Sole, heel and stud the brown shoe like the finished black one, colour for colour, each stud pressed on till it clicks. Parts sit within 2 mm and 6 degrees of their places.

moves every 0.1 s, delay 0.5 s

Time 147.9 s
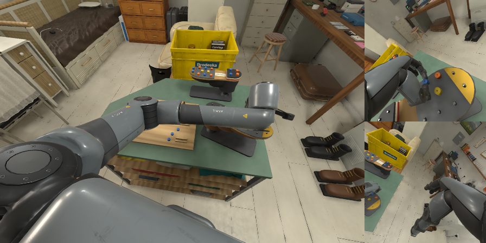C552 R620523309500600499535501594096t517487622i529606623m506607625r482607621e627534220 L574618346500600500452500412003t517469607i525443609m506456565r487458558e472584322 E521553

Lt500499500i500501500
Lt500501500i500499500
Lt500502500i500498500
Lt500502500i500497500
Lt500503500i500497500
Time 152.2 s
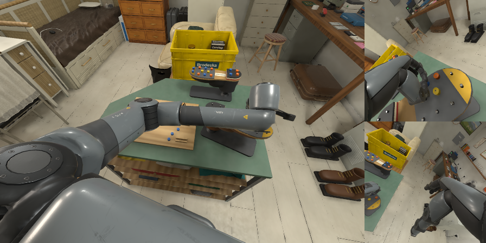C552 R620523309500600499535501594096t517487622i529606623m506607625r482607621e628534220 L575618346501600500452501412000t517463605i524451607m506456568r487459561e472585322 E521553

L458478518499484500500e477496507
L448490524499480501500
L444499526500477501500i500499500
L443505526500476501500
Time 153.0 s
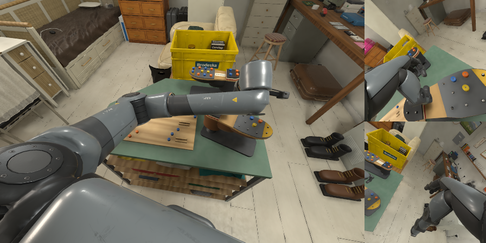C552 R620524309500600499535501594096t517487622i529606623m506607625r482607621e627534219 L554604355501600500478500402013t518474608i526433609m506457575r487460566e459584325 E521553

L445519525500472500500e479508492
L445519525500472501500e482507492
L447520524499472501500e485506492
L447522524499471501500e485502495
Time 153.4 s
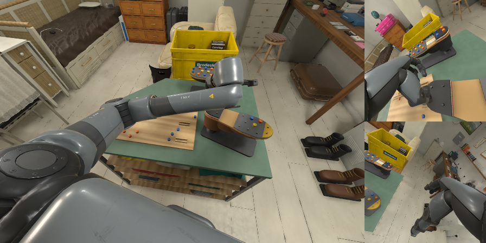C552 R620523309500600499535501594096t517487622i529606623m506607625r482607621e627534220 L529608366500600500517500401013t518474608i526433609m506456575r487460566e447588323 E521553

L447523523500472501500e485499497
L448523523501473500500e488500497
L449525523500474500500e492501496
L450526523500475500500
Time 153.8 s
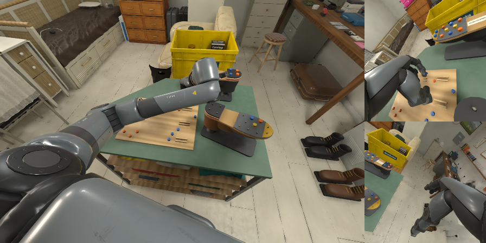C552 R620523309500600499535501594096t517487622i529606623m506607625r482607621e627534220 L505616377500600499557499418013t518474608i526433609m506456575r487460566e438591319 E521553

L450527523500476501500
L452529521500478501500
L457529519501481500500
L461528517501484500500
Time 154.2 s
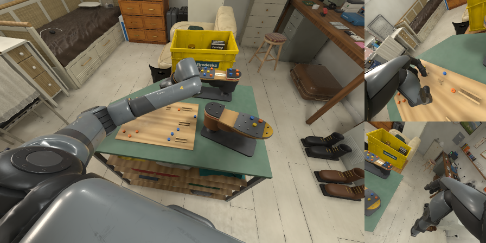C552 R620523309500600499535501594096t517487622i529606623m506607625r482607621e627534220 L482627387501600499586499449013t518474608i526433609m506456575r487460566e433591317 E521553

L469525514500490500500
L478522511500495500500
L487518507
L493514503
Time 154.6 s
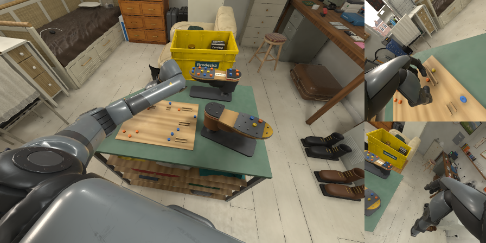C552 R620524309500600499535501594096t517487622i529606623m506607625r482607621e627534219 L460639396501600498598499482013t518474608i526433609m506456575r487460566e434592317 E521553

L498508501e499499501
hold
L500499501501500500500
L500499500
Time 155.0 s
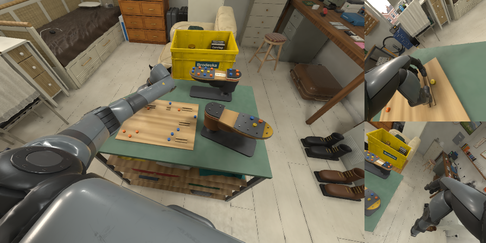C552 R620524309500600499535501594096t517487622i529606623m506607625r482607621e627534219 L447650402501600498600499496013t518474608i526433609m506456575r487460566e437592318 E521553

hold
L501500500
L502502501500500501500
L504503501501500501500
